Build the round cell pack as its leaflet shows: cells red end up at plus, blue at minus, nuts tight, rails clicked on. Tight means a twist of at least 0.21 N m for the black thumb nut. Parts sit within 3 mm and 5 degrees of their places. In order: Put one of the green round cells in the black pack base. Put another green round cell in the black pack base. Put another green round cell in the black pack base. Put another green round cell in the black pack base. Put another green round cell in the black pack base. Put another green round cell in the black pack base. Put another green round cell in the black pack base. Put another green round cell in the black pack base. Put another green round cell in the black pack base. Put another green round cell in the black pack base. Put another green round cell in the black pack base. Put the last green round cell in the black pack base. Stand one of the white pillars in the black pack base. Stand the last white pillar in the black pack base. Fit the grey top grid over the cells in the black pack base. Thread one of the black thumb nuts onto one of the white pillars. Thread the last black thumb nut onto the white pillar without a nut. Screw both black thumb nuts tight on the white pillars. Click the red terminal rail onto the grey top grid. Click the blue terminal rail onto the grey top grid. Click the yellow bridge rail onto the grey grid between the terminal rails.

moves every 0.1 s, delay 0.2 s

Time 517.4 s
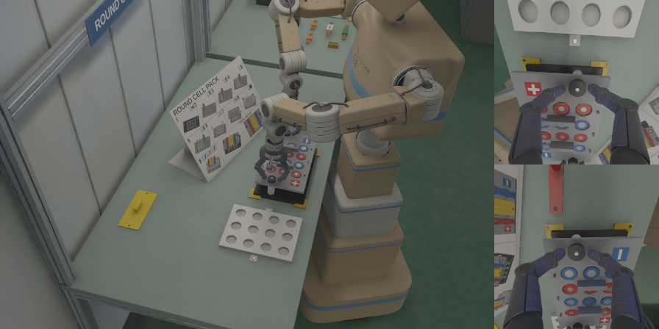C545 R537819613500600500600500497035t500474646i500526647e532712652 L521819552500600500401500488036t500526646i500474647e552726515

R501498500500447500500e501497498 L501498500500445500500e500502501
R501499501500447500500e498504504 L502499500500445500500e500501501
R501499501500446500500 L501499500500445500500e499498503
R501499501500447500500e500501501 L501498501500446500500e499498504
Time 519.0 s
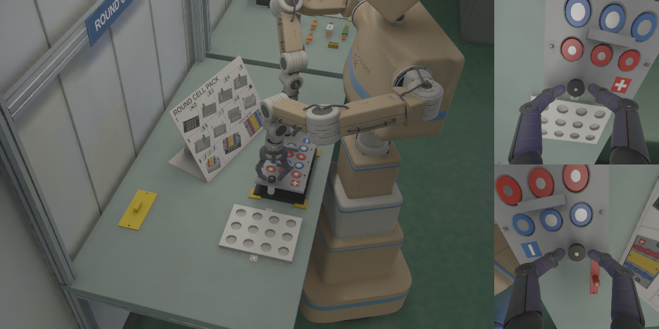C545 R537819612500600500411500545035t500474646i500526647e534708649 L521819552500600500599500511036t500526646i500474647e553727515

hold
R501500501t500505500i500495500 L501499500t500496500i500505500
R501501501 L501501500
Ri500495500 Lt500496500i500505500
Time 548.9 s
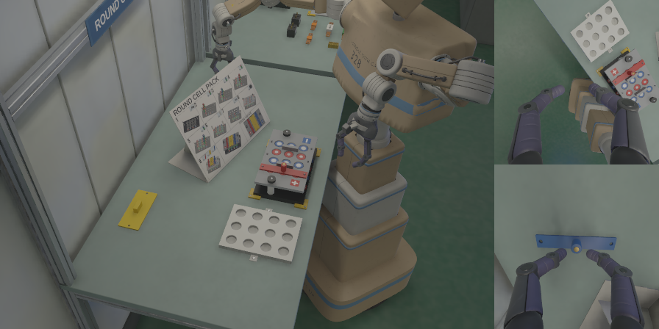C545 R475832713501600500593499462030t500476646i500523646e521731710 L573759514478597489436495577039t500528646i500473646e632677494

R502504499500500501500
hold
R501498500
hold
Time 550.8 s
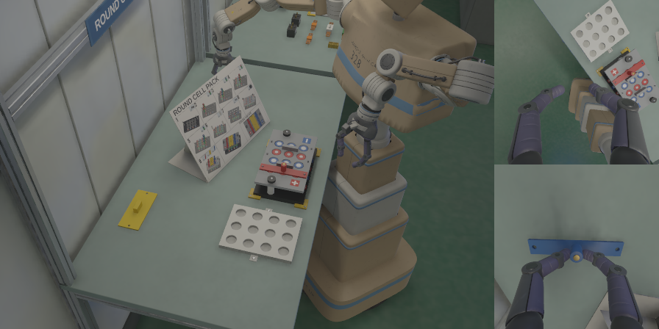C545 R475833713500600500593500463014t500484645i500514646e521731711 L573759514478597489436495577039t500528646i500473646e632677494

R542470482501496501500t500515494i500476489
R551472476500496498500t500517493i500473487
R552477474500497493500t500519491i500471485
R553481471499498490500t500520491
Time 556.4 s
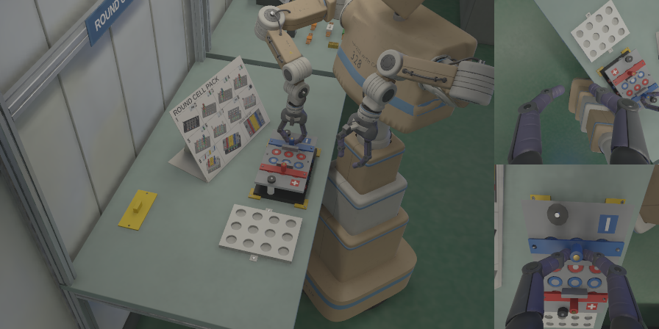C545 R541816597500600500596500474013t500484645i500514646e519721638 L573759514478597489436494577039t500528646i500473646e632677494

R501497500
hold
R500497500
hold
hold
hold
R501499501
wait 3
R500497501t500512495i500481492 L504506491500498500500t500495500i500504501
R500496500t500502499i500497499 L506514479500496500500
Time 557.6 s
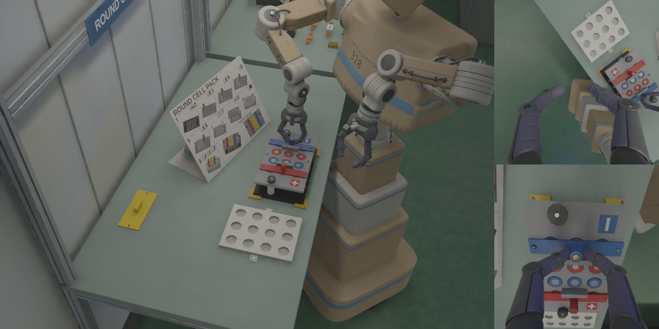C545 R541816597500600500596500474014t500484645i500514646e519721638 L573759513478597489436494577038t500528646i500473646e632677494

R500494500t500498500i500501500 L509523466499493500500i500504500
R500491500t500496500i500503500 L512529456499491500500t500494498i500508498
R500483501t500494500i500507500 L513532452499490499500t500499500i500502500
R497475503t500494500i500508499e500477503 L514534451499490499500e514527484
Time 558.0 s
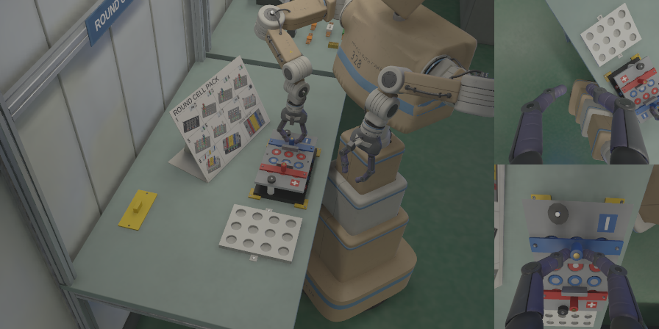C545 R541815596500600500596500474018t500482645i500517647e519720638 L576769500480597487429495570028t500522646i500478646e637686487

R486469506499500502500i500506500e498468510 L514533452498490500500e513525487
R474465509498500503500i500503500e496468518 L514532452498490500500t500501500e513530487
R469463512498500504500t500500501 L516533451498490500500i500499500e513534488
R469463514498500504500 L518533453498490500500e513532491
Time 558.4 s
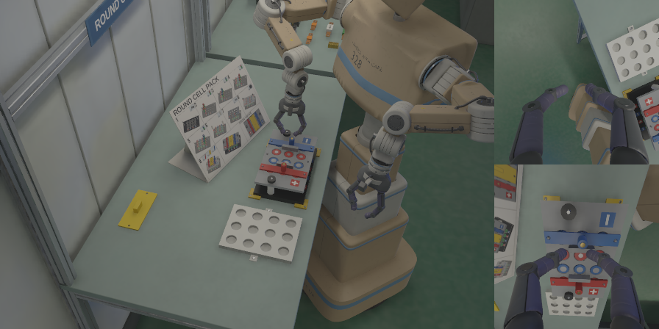C545 R534802598497600498596502474031t500476645i500524646e518708643 L582784477483597484419496559027t500522646i500479647e643698480

R471462517498500504500e499470528 L522533455498490500500e514532493
R474461521498500505500e503466529 L525534456498490500500e513531494
R477460525498500505500e504469533 L528534457499489500500e512527498
R480461528498501505500 L530534458499489500500
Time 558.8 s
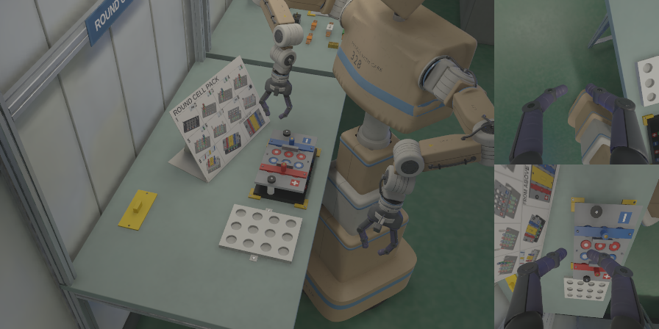C545 R521786605490599494596508473031t500476646i500524646e517694657 L591799457487597480411498546028t500522646i500478647e650711477

R483462531498501504500 L532533460498490500500
R487463532498501504500e513475538 L534532463498490500500
R490464533498500504500e516475538 L535533464498490500500
R494469531499500504500e514484534 L534529467498491500500
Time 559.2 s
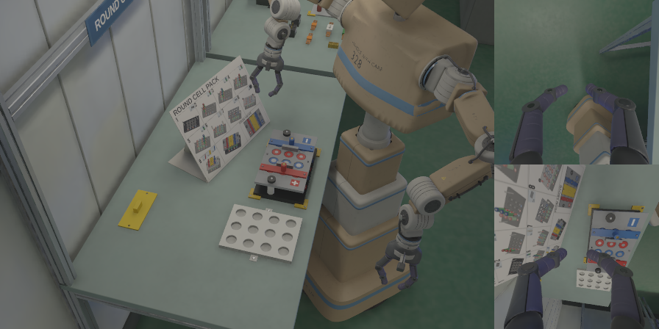C545 R513769617483598490595513472031t500476646i500524646e521683675 L605815439492597478405499531028t500522646i500478647e653720477

R496476525e511491526 L527523473499493500500
R498485517500501501500e509493515 L517515483499496500500
R498493509500501501500e505495506 L508507491
R500497504 L502500498499499501500
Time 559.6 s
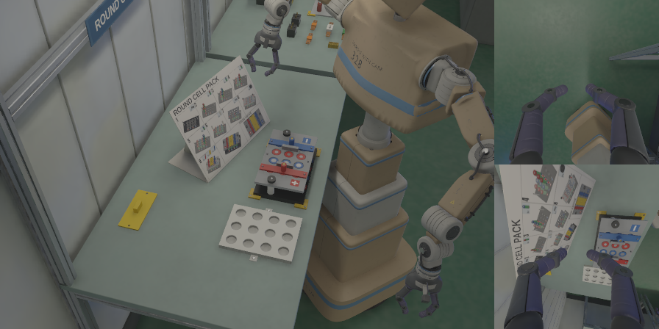C545 R511759627479597488594517471031t500476646i500524646e526678688 L617826427495597477402500521028t500522646i500478647e651726477

R501499502
hold
hold
hold
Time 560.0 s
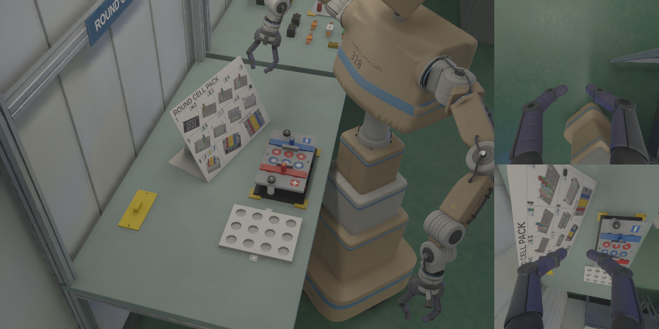C545 R511758628479597489594517471031t500476646i500524646e527677688 L618827426495597476402500520028t500522646i500478647e652726477

L500498502
L499498502
hold
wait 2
B500501499
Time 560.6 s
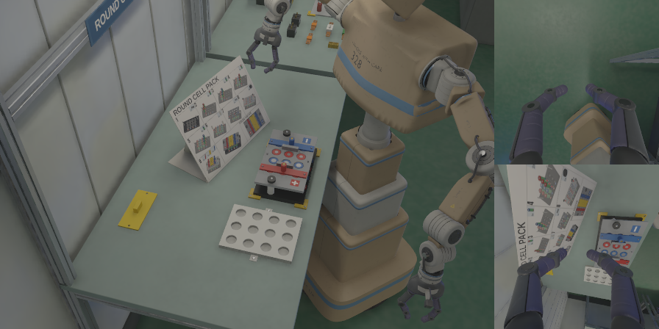C545 R511758628479597489594517471031t500476646i500524646e527677688 L617827426495597476402500520028t500522646i500478647e651726477

B500503494
B500506487
B500509481
B499512475
B499515468
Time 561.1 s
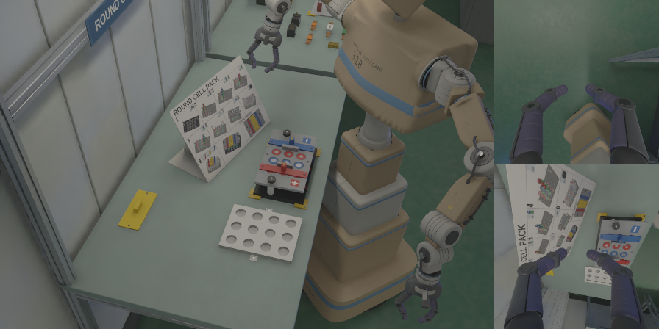C545 R513758630478597489593517468031t500476646i500524646e530677689 L612827425494597476403500524028t500522646i500478647e648726474

B500518462
B500521455
B500524451
B500526446
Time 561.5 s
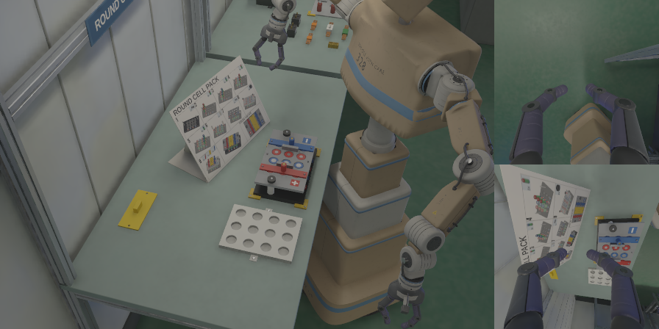C545 R519758635477597492589517457031t500476646i500524646e543677692 L594827420491597477406500535028t500522646i500478647e635726465

B500529440
B500531435
B500533431
B500535427
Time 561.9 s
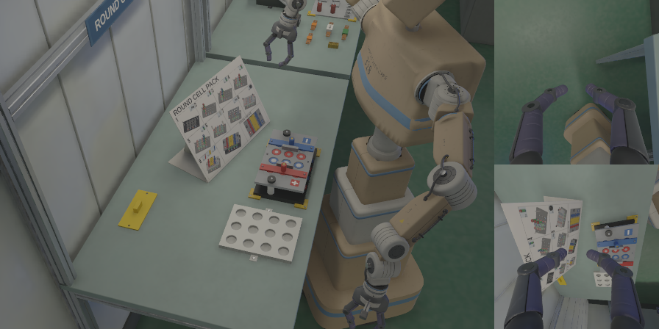C545 R530758642476597496580517442031t500476646i500524646e564677694 L566827417487597479414500551028t500522646i500478647e614726454

B500536424
B501536423
B501538421
B501539418
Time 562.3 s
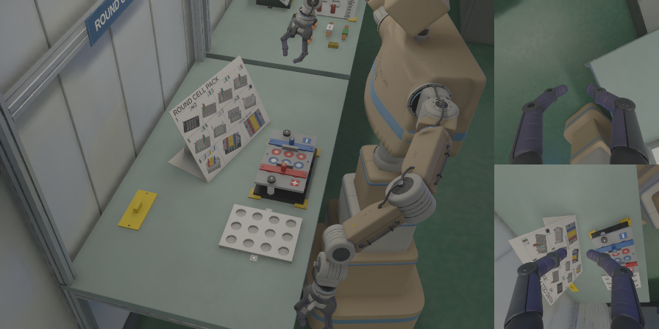C545 R543758647476597501567517428031t500476646i500524646e590677691 L534827419484597482426500567028t500522646i500478647e584726445

B501541414
B501541415
B500540416
B500540416
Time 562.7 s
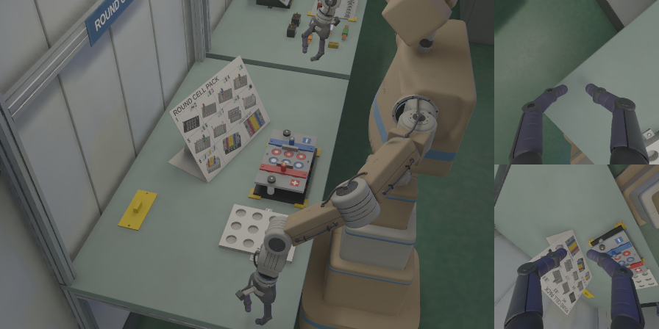C545 R563758650477597508544517412031t500476646i500524646e617677680 L490827434479597488447500585028t500522646i500478647e550726444

B501539418
B501539418
B501538419
L502498500 B501537422
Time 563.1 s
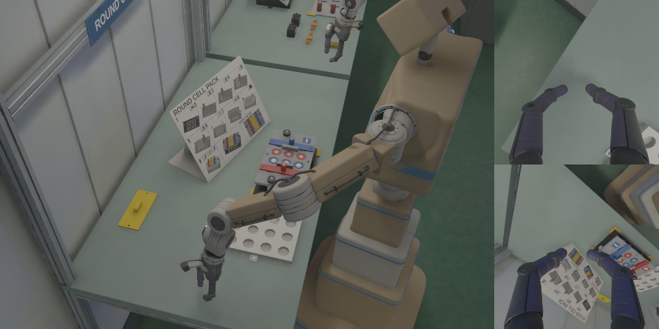C545 R579758648479597513523517404031t500476646i500524646e642678663 L460827454477597492468500595028t500522646i500478647e517726452

B500536426
B500535428
B500532433
B500529438
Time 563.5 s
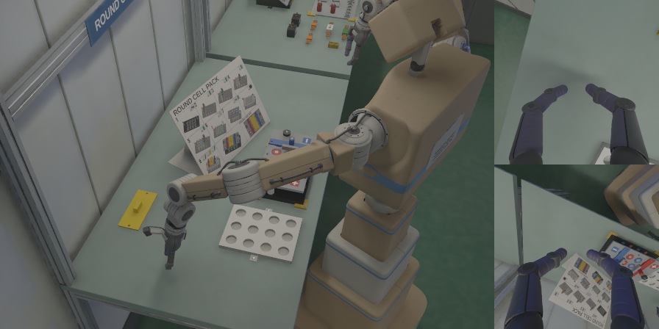C545 R596758641483597518498517402031t500476646i500524646e659678643 L431827484476597499493500600028t500522646i500478647e489726465

B500528441
B500526446
B500523452
B500520458
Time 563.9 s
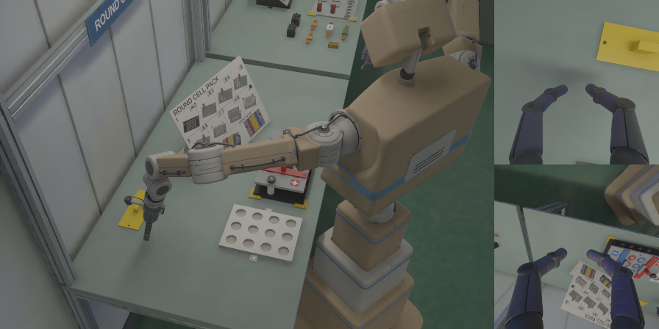C545 R606758635486597520482517403031t500476646i500524646e669678624 L418827507476597502509500600028t500522646i500478647e470726480

B500518463
B500514470
B500512476
B499509483
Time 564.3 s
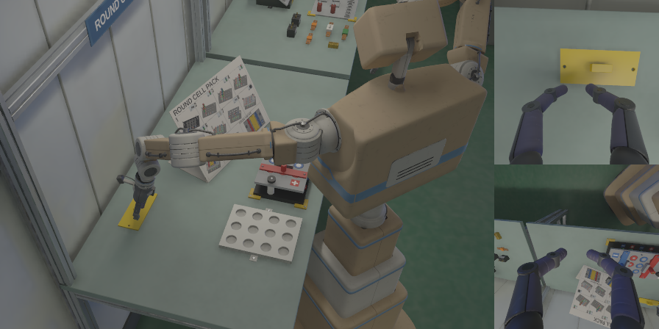C545 R613758629489597522470517406031t500476646i500524646e674678612 L410827525476597505521500598028t500522646i500478647e459726492

B499505489
hold
hold
hold
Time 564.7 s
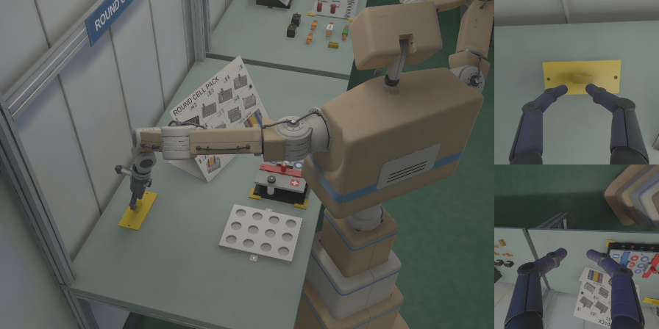C545 R615758627490597522466517408031t500476646i500524646e675678608 L408827532477597507526500597028t500522646i500478647e456726495

hold
hold
L502503503
L502509507500501500500
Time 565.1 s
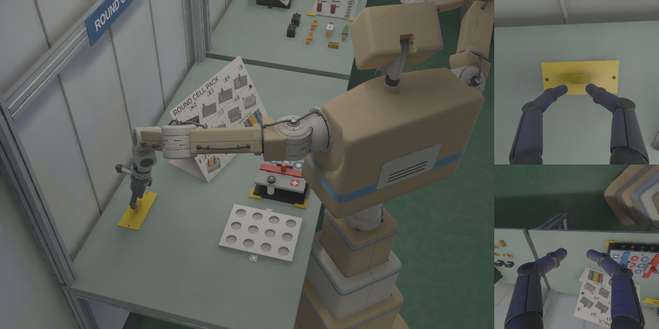C545 R615758627490597522466517408031t500476646i500524646e675677608 L408827532477597507526500597028t500522646i500478647e456726495

L500514506
L497518503
L497515501
L499513500
